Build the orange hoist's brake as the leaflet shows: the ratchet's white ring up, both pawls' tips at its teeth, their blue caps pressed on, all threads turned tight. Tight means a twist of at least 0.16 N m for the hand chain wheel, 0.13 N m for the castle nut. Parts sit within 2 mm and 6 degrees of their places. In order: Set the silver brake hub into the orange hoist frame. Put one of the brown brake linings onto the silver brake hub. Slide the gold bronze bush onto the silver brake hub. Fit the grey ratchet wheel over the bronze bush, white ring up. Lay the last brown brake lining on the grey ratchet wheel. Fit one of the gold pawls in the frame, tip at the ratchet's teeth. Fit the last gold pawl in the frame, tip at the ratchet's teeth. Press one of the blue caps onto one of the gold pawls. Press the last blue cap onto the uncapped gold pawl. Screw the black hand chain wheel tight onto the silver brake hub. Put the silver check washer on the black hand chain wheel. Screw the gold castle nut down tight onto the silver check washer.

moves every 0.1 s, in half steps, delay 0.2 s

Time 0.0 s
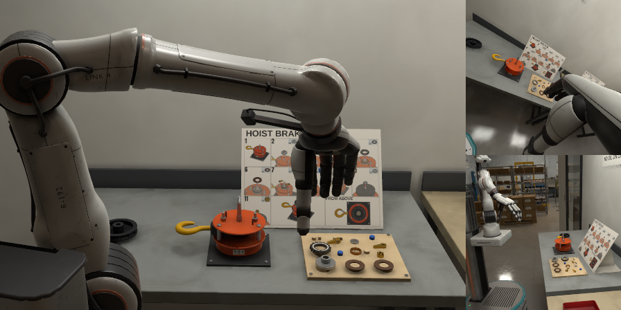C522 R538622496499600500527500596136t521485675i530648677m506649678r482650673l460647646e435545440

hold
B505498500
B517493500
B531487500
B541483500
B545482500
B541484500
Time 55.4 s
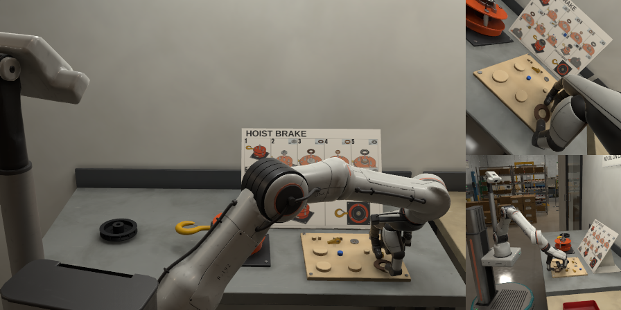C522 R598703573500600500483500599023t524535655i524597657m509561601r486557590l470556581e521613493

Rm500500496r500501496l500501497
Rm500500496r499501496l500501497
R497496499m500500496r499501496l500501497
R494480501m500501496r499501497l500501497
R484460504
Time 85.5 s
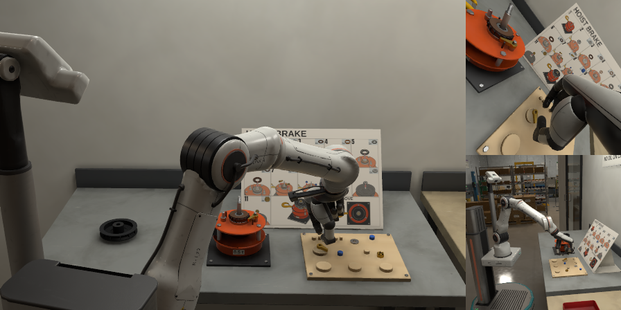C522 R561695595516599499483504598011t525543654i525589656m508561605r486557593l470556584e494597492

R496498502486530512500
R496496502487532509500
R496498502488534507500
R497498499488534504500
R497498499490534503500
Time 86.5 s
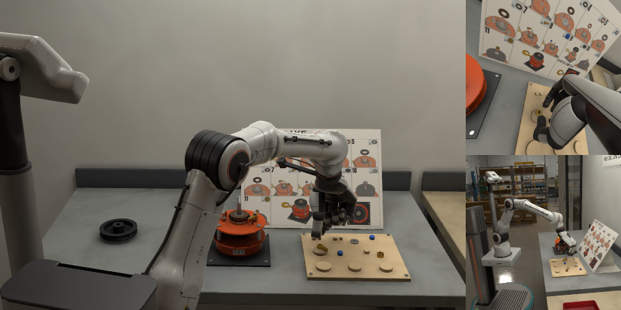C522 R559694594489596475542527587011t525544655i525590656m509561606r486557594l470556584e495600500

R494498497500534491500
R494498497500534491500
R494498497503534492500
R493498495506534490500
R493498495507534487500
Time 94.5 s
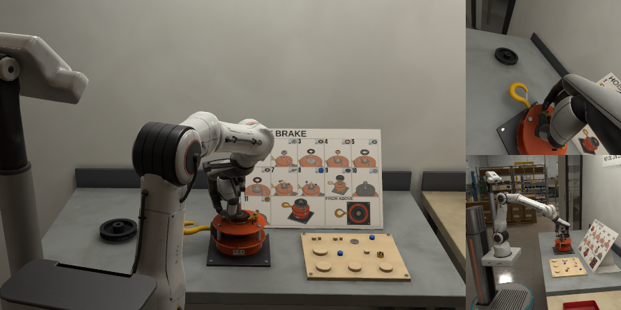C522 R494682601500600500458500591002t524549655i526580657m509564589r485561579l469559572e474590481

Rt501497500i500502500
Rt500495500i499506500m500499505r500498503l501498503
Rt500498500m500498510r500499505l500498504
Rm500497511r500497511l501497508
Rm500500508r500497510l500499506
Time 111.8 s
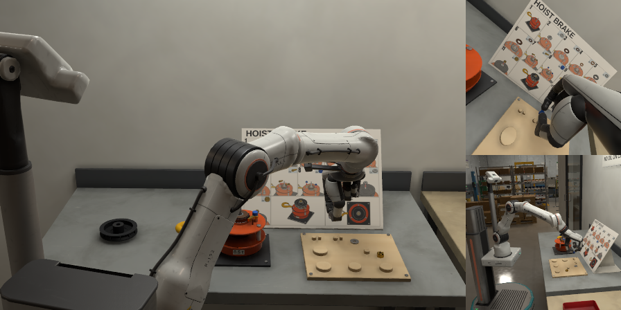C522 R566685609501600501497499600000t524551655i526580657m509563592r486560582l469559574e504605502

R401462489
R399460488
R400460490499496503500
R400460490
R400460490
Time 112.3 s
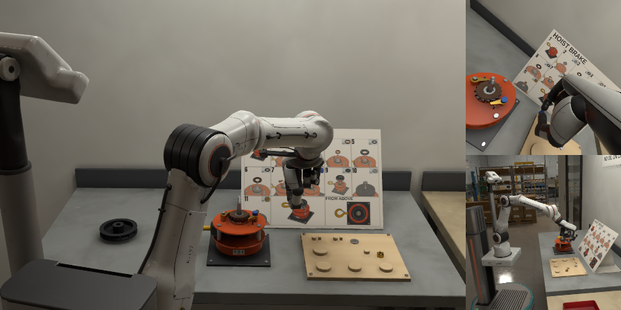C522 R539675606501600501496499600000t525551655i526580657m509564589r486561580l469560572e487594491

R401460489498496501500
R399462488
R400464490
R402472490499498503500
R420510490499496503500
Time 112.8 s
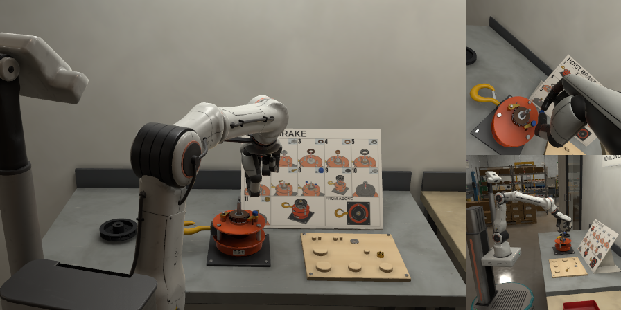C522 R511665603501600500493500600000t525551655i526580657m509564589r486561580l469560572e474589479

R442550492
R469566496
R490560498
R502536499
Rt500505497
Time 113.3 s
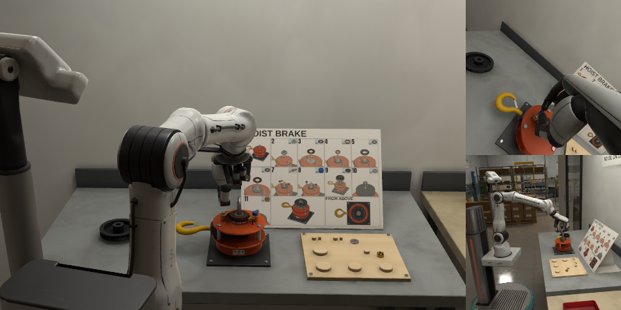C522 R494673601501600500491500600000t525551655i526580657m509564589r486561580l469560572e470588473

Rt500506497
Rt500504498i501496498
R499498498t500503499i500497498m500499502r500500501l501499501
Rm500499503r500499502l501499502
R501500497m500499504r500499503l501499503
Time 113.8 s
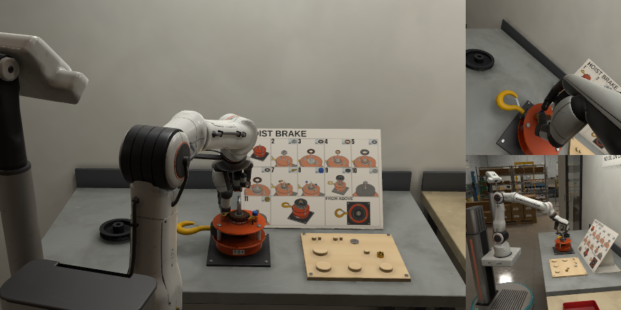C522 R495676601500600500491500600000t524551655i526580657m509564589r486561580l469559572e470589474

R501504497500498500500
R501510497
R502516499
R502514499
R499506498
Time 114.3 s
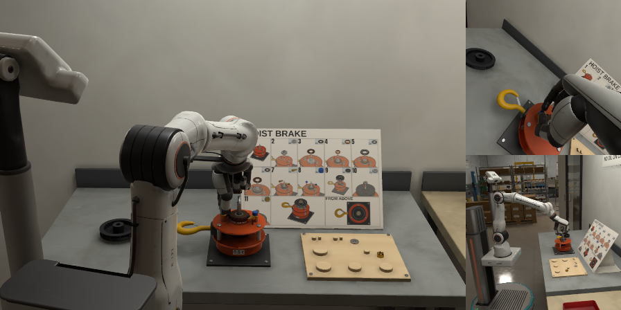C522 R495678601500600500490500600000t524551655i526580657m510563594r486560583l469558575e470589474

hold
Rt501504498i501496498
Rt501505498m500500499r500500499l501500499
R499506498t501506497i501495497m500501497r500501498l500501498
R499512498i501494497r500501497
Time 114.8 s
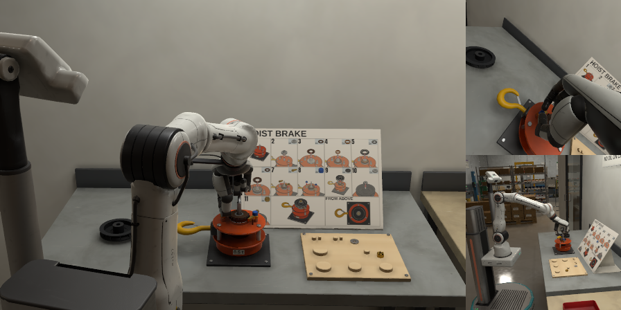C522 R495679601501600500490500600000t524551655i526580657m510563594r486560583l469558575e470589474

R499516498m500501497l500501498
R498522496
R500522496
R500522496r499500500
R498516496
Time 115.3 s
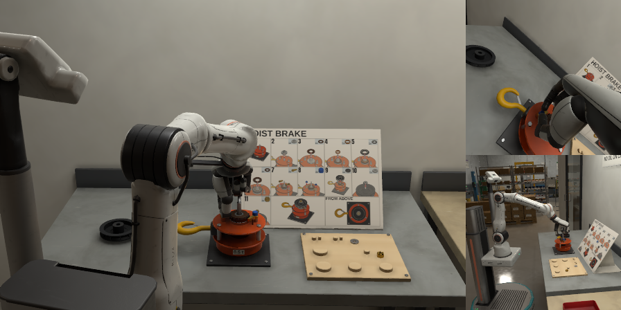C522 R495680602501600500490500599001t524549654i526579656m510564589r486562579l469560572e470589475

R498506496
R500500496
R500494496
R498492496
R498490496
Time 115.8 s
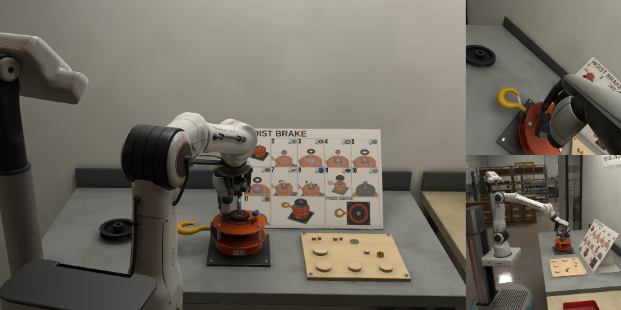C522 R495680602501600499490501599000t524550655i526579657m510564589r485562579l469560572e470589475

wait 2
R499492498
Ri501493496
hold
Rt501503499i501496498
R499494498t500500499i500501500l500500501
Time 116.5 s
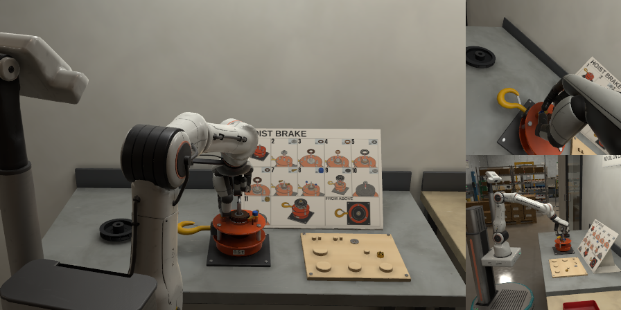C522 R495679601500600499490501600000t524551655i526580657m510564589r485562580l469560572e470589474

R499496498t500499500l500500501
Rt500498500i500502500l501500500
Rt500495500i499506500m500499504r500499502l501499502
Ri499506499m500498509r501497508l501497507
Rt500498500m499498511r500498505l501498504
Rt501500500m499500509r501496506l502497505
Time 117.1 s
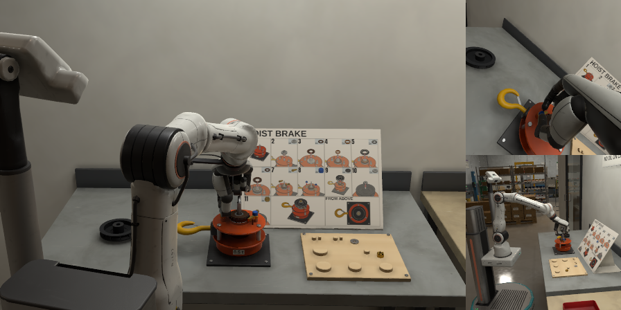C522 R495679601500600500490500600005t524547655i525584657m510563592r485561581l468559574e470589474

Rm500500503r500497507l501498504
R501494497m500500503r500497508l501498504
R501480497m500500503r500500507l501500503
R501456497r500501506
R501430497m500500502r500502503l500501502
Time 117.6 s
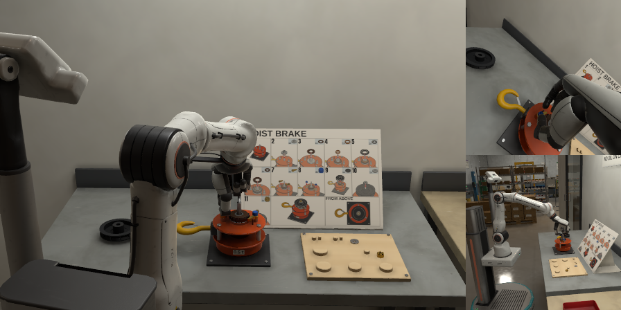C522 R495678601501600500490500600007t525546655i525587657m509561603r486555592l470554582e470589474

R499424498r500501500
R500432500r500501498
R500454500
R501480497
hold
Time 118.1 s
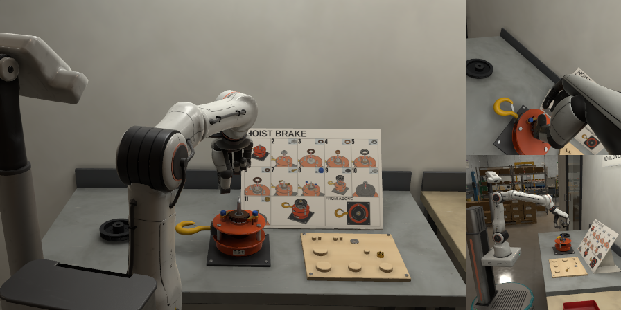C522 R495661601500600500491500600007t525546655i525587657m509561605r486557594l470555585e469588471

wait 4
R502498499
hold
R502500499
hold
hold
hold
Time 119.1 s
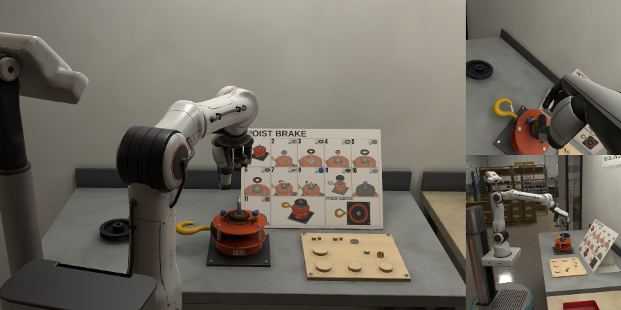C522 R495660601500600500490500600007t525546655i525587657m509561605r486557594l470555585e469588471

Rt500496505i500505506m499501506
Rt500480518i498524519m498507531
Rt500457522i500544521m497538560
Rt498452513i508546511m498572560
Rt498463502i506528501m501574535
Rt498482498i507514498m503542508
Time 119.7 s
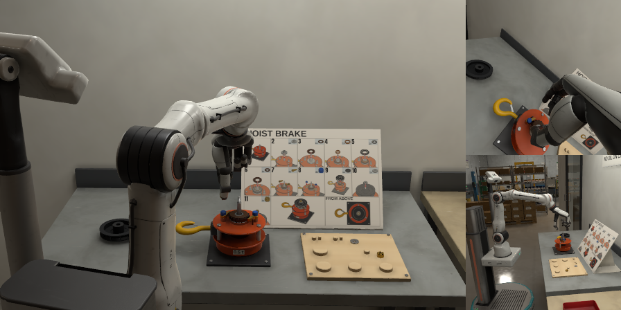C522 R495660601500600500490500600071t524513677i524626679m507584658r486558594l470555585e469588472

Rt499492498i504506498m503519500
Rt499497499i503503499
Rm500505500
R501494497
R499478498
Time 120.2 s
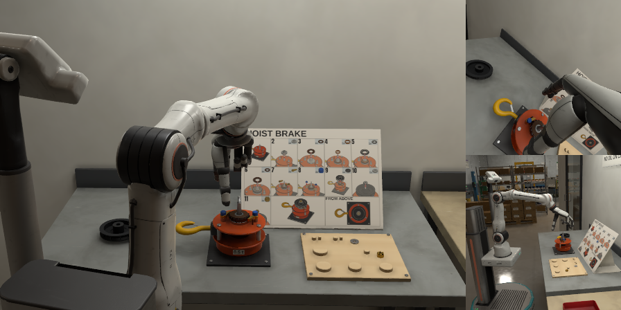C522 R495660601500600500490500600136t522485675i533645678m509648678r486557594l470555585e469588472

R489464501t500507501i500499500m500497500
R458474511t500509501i500496500m500492500
R425494521t500508501i500498500m500489500
R408516526t500504500m500495500
R403532526m500497500
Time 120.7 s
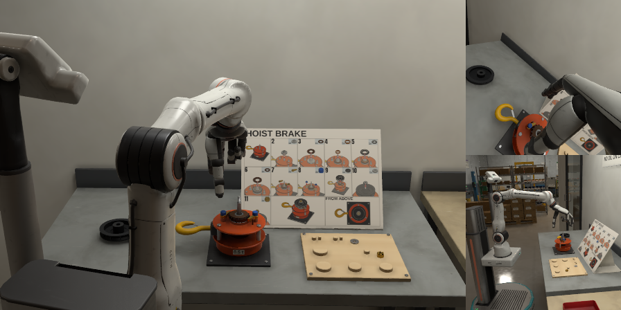C522 R489655603500600500491500600127t522492676i533638680m509643678r486557594l470555585e469588471

R403542526i501506497
R403542526501498502500t500502500i501510497
R403544526t500506501i501507498m500497500r500500498l501500498
R403544526t499500500i501505498m500499500r500499500l501500500
R401546527t500498500i500503498
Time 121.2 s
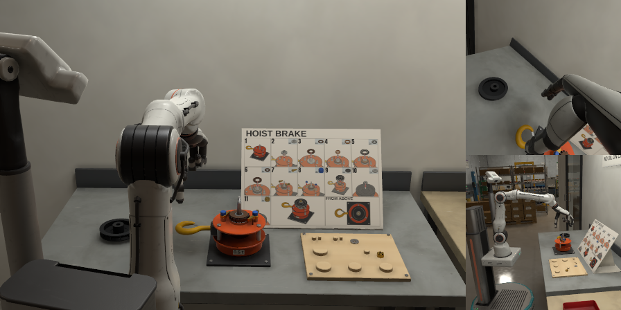C522 R462664611501600499490501599121t522496676i533639680m509638678r486558594l470555585e467589475

R406544527i500504498m500501500r500500501l500500501
R405544525i500506498
R403546526
R409548525504498503500
R416556521t500503500i501509497m500498500r500500499
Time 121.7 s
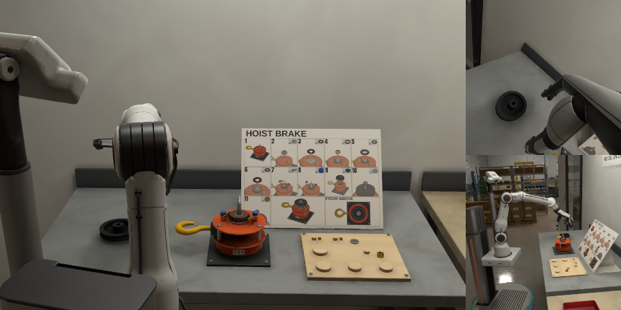C522 R435677619501600499490501599120t522495677i533636681m509637678r486557594l470555585e463591486

R440558516t500507501i501507498m500496500r500500496l500501497
R466554509t500510501i500504499m500495500l501500496
R488534502t500497500i500497499m500502500r500500501l500500501
Ri501502498
hold
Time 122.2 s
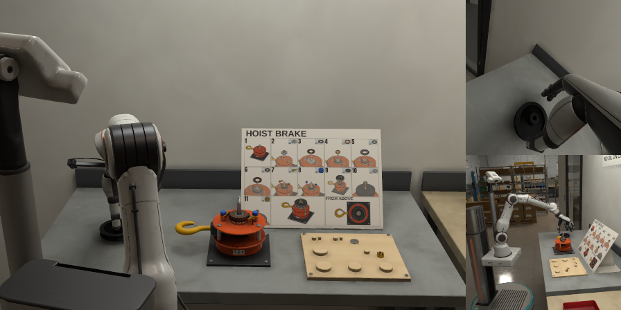C522 R418692624501600499489501599111t522503678i533638680m509633678r486557591l470556581e457595497

Ri500501498
hold
Ri500499500
R504498498t500499500
hold
R504496498
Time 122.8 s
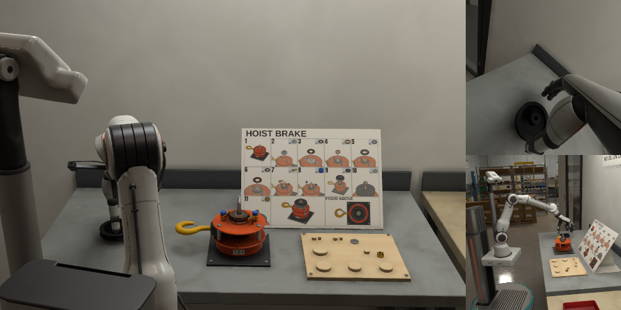C522 R418692624500600500489500599120t522496677i534637678m509637678r486557594l469556584e457595497

hold
hold
R501498497
R499506494
R497516490
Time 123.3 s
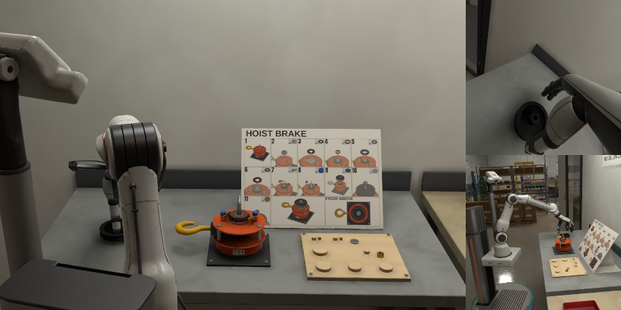C522 R419692624500600500489500599121t521495677i534638678m509637678r486557594l469556584e457595497

R496528488
R498536492
R501534497
R504526498
R503514496500500500500
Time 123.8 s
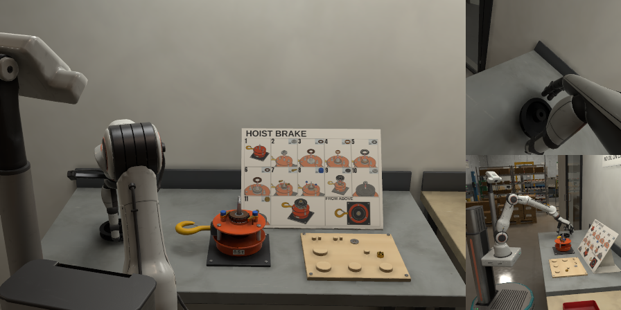C522 R418699622500600500489500599121t521495677i534638678m509637678r486557594l469556584e456595498

R501504497
hold
hold
Rt500504500i500495500m500495500
hold
Rt500503500i500496500m500495500
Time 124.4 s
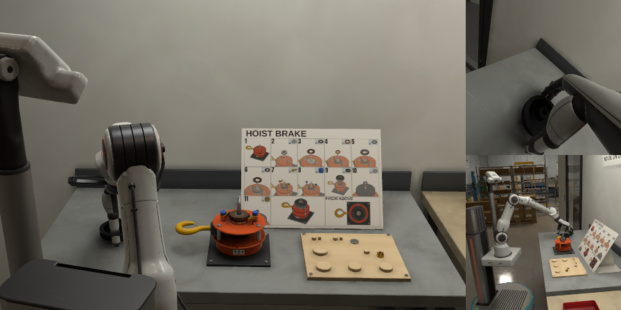C522 R418702622500600500489500599121t521495677i534637678m509637678r486557594l469556584e456596499

Rt500503500i500495500m500495500
Rt500503500m500495500
Rt500503500i500495500m500495500
Rt500503500i500495500m501500500
Rt500503500i500501500m500501500
Rt500503500i500501500
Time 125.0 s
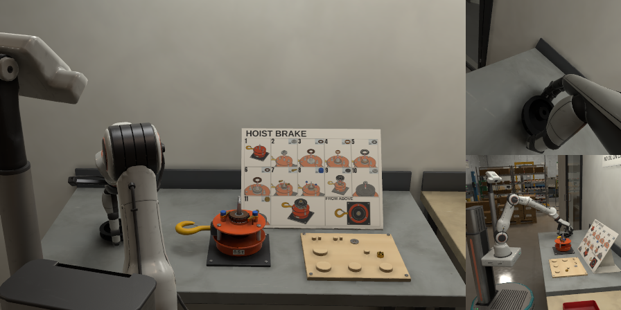C522 R418702622500600500489500599105t522503677i534628678m509629678r486557594l469556584e456596499

Rt500501500i500497500m500498500
Rt500506500i499493500m500494500r499500497l501500498
Rt500512501i499491501m500492500r500500496l501501496
Rt500513501i499491501m500492500r500500496
Rt500514500i499490500m500492499r500500496l501501496
Rr500500496l501501497
Rm500492499r500501496l500501497
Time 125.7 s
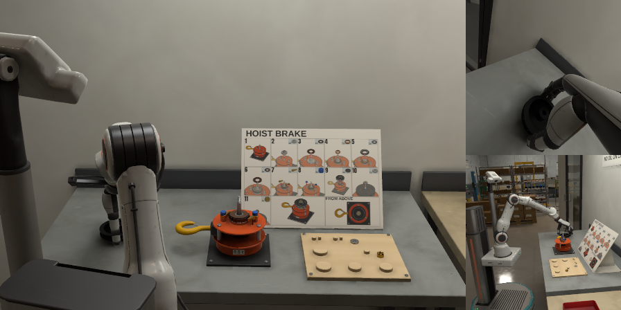C522 R418702622500600500489500599101t522505677i534627678m509628678r486557590l470557581e456596499

Rr500501496l500501497
R504488495
R507470496r499501496l500501497
R524448494
R552430486t500515500r500501497l500501497
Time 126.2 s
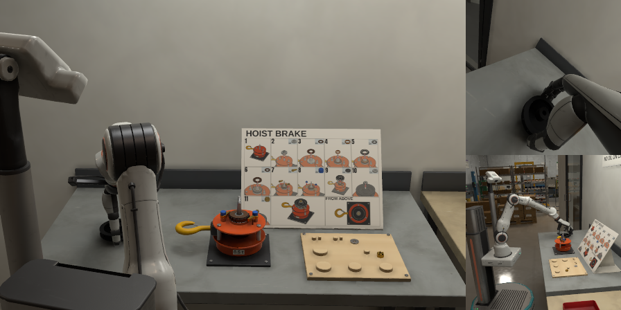C522 R418702622500600500489500599101t522505677i534626678m509627678r486558584l470558576e456596499

R576426481r500502498
R588432478500502500500
R594440477
R597446474
R597446474
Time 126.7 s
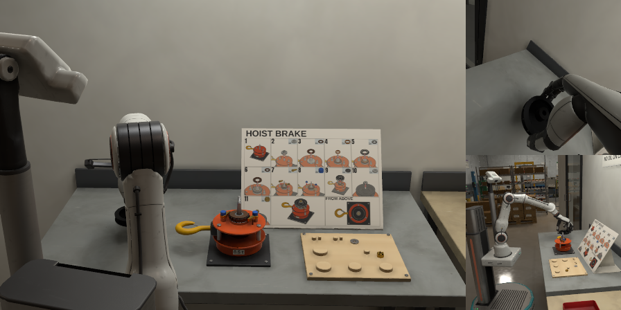C522 R433687619500600501490499599100t521505677i534626678m509627678r486560580l469559572e462592489

R595446475499502498500
R595448475
R595448475
R598446476
R596446477
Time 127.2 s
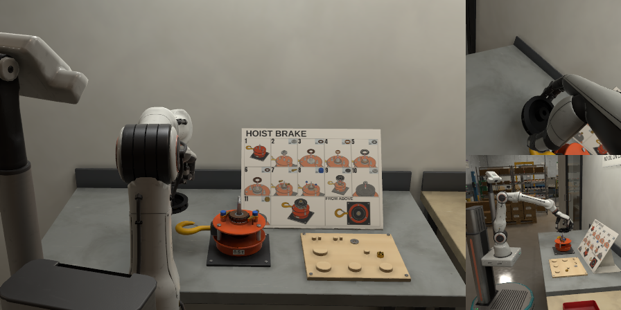C522 R459674612500600501491499600101t521505677i534626678m509627678r486560580l469559572e467589478

R595448475499502498500
R598446476
R595450475
R598454476497502499500
R587470477
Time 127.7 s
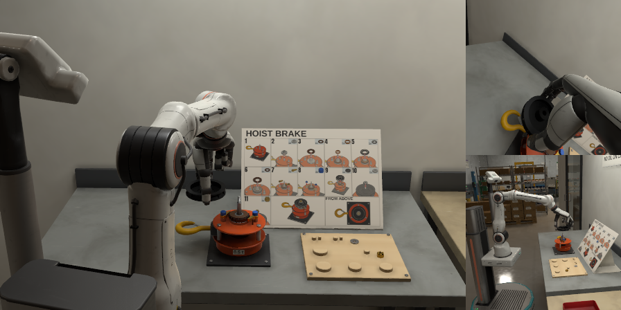C522 R485662606500600501491499600101t521505677i534626678m509627678r486560580l469559572e469588472

R565498482
R542510489
R515504494
hold
hold
